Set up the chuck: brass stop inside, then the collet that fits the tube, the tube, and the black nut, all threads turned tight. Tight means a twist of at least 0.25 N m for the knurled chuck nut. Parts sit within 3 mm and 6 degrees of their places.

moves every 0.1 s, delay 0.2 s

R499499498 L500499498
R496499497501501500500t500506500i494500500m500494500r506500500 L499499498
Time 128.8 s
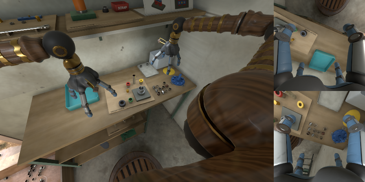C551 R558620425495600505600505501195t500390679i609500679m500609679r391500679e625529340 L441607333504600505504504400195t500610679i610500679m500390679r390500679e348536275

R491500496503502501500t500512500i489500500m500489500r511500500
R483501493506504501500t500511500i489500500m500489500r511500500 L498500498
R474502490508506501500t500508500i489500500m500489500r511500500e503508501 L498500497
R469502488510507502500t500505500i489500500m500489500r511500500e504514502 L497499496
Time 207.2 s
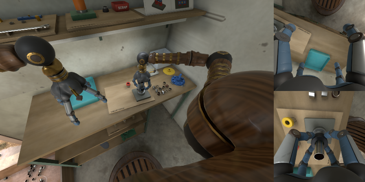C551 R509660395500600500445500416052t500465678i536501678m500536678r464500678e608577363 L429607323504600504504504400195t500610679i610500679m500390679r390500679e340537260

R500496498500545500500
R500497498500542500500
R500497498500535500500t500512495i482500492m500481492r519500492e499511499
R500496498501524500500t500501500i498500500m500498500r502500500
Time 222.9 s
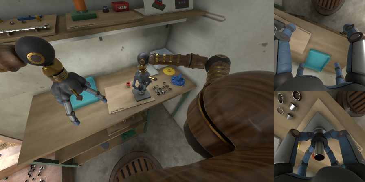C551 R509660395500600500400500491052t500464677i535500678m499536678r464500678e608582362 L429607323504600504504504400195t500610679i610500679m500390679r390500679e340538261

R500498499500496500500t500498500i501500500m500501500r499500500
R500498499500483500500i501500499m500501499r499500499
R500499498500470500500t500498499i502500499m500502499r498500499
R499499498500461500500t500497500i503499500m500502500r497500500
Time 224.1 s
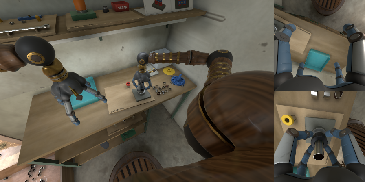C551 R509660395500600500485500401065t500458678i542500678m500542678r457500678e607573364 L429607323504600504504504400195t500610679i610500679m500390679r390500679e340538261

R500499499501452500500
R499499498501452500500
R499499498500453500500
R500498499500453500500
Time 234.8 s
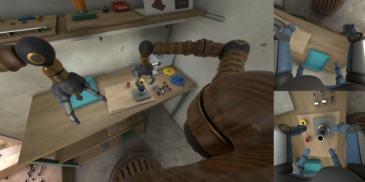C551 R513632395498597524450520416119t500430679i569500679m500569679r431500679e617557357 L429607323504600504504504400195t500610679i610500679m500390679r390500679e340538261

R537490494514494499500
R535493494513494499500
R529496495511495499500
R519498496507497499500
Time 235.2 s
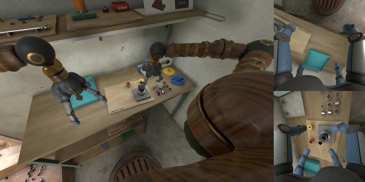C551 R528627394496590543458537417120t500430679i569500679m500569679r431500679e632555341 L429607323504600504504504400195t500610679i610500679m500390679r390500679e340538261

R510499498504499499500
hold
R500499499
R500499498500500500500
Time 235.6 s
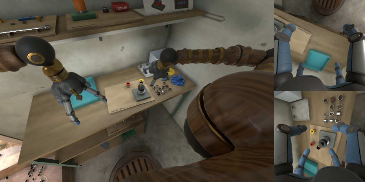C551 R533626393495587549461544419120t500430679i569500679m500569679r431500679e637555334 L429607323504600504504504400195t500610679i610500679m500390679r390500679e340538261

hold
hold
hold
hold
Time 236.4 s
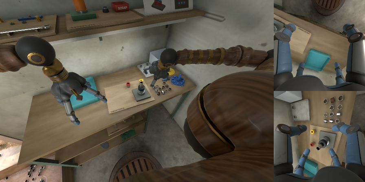C551 R534626393495587549461544419120t500430679i569500679m500569679r431500679e638555334 L429607323504600504504504400195t500610679i610500679m500390679r390500679e340538261

hold
hold
hold
hold
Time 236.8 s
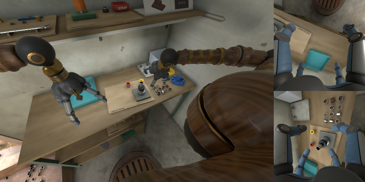C551 R534626393495587549461544419120t500430679i569500679m500569679r431500679e638555334 L429607323504600504504504400195t500610679i610500679m500390679r390500679e340538261

done
